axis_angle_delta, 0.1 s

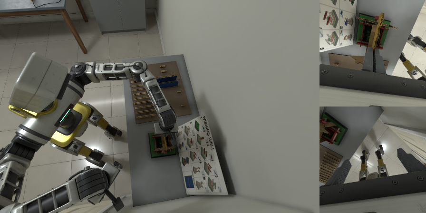R 450 -143 449, 0 0 -100, -10 -100 0, 110. L 556 149 279, 5 -7 -100, -84 -54 0, 3. Base. Camera 584 -62 1123, -13 38 -92, 91 42 4

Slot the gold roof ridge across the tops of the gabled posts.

left position: 0.0 0.0 -0.2; gripper: 0.0
base: 0.0 0.0 0.0
